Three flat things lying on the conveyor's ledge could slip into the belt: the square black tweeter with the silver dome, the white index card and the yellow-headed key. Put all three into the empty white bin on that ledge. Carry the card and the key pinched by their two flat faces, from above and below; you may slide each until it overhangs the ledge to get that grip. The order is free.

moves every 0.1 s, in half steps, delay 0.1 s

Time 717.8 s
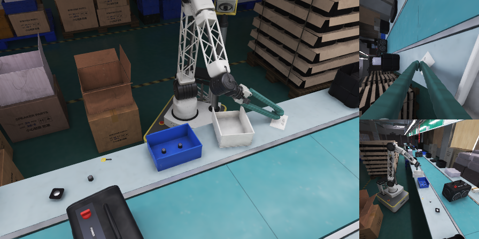C542 R635733514580557517444582488000e521597596

hold
hold
R507502497
R517506494
R531510490
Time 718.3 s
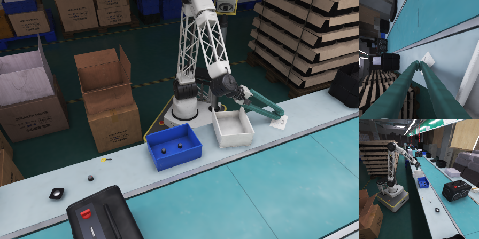C542 R636734513580557518444582488000e521597595

R538516487
R532524489
R520528495
R508522498
R502514499
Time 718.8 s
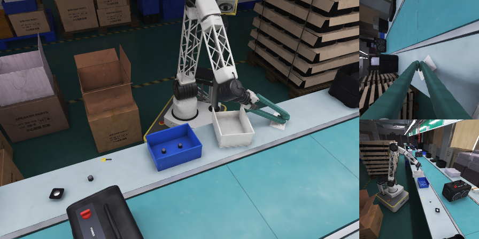C542 R644739511580557518444582488000e525599588

hold
hold
hold
R498510505
R494510511
R490510522
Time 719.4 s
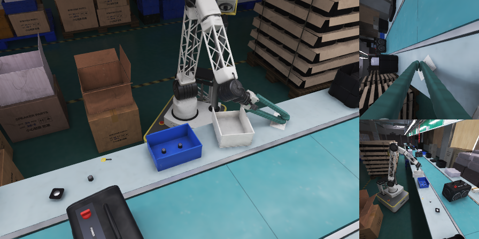C542 R644739511580558518444582487000e526599588

R488510532
R484510541
R481512549
R480512551
R480512551
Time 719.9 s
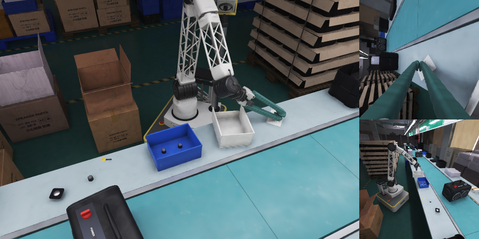C542 R640739519580557517444582487000e523597595

R480512551
R480512551
R480512551
R481512549
R484512545
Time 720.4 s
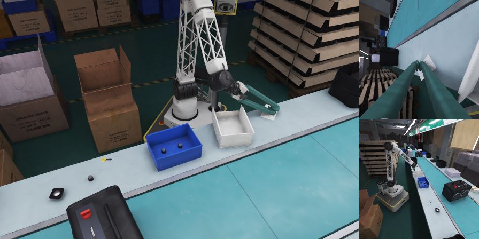C542 R635739531580557517444582487000e519595607

R487512539
R489512529
R492510521
R493496514
R490482511501500502510
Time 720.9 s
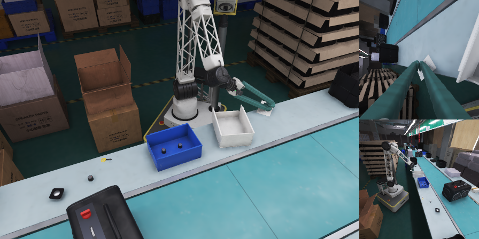C542 R632739539580557517444582487000e516595614

R473478517499504503500
R453480527498508505521
R445490533496512506500
R446498536497512508527
R462508538499512507500
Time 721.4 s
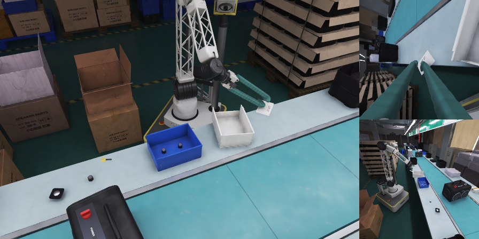C542 R623735545579560512441580489018e510594631

R480514534499512507520
R494520529501510506500
R501520522503506505506
R504516514504504503500
R504508509
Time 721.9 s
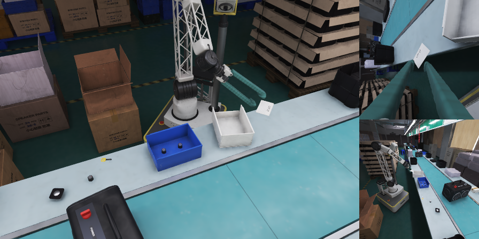C542 R618739553577564504437577495050e505595648

R503504505501502502500
R501502502501500502500
hold
hold
R500504496
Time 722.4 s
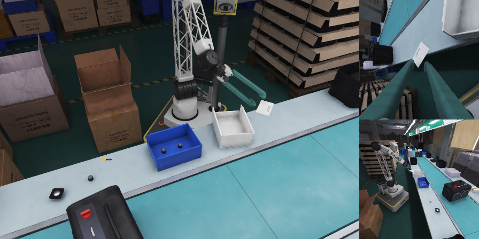C542 R618740554576564503436576497050e504595649

R504508489500500500505
R510514484
R513520481
R519524484
R523524493
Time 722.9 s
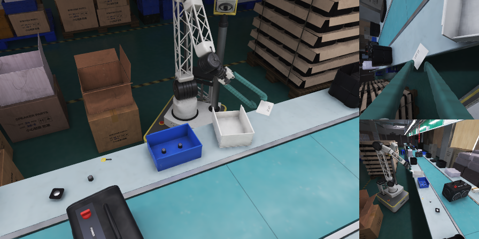C542 R620743551576565504436576497052e506595642

R522520499
R516514501
R509510500
R506504499
R504490500
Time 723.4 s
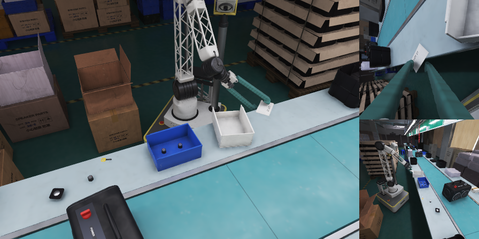C542 R625748551576565504436576497055e508594636

R501480502500500500486
R500472500
R500472500500500500473
R496482500
R491494500499500498462
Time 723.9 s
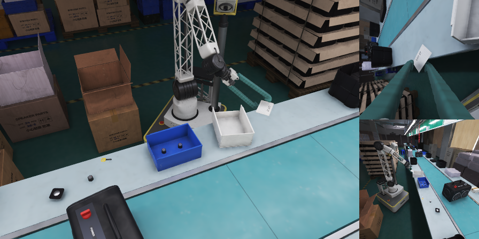C542 R626743551576565504435576497052e506594640

R490502498
R491502500500500500464
R491500500
R489498501
R488500499
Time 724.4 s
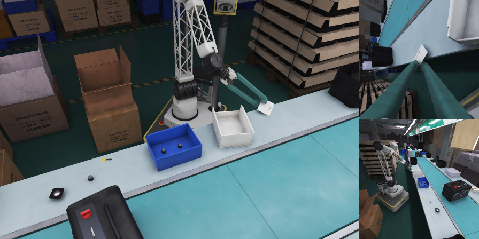C542 R623742551576564503436577497009e506594641

R490502498
hold
hold
hold
R498506501
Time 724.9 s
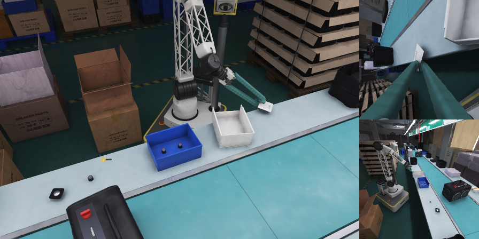C542 R622741550578563504437578496005e507594641

hold
R498500501
R499494498
R499482498
R499470498
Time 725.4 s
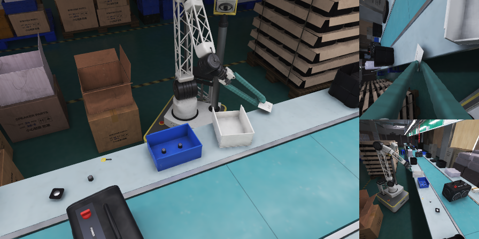C542 R622740550578563504437578497004e506594642

R500458500499502503500
R502454499
R502452495
R504454489
R510464478
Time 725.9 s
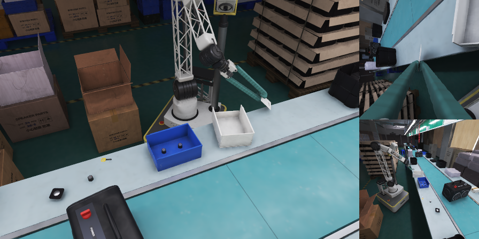C542 R621729550576565503435576497001e503595650

R514474469
R511486473
R507492481
R503496492
hold
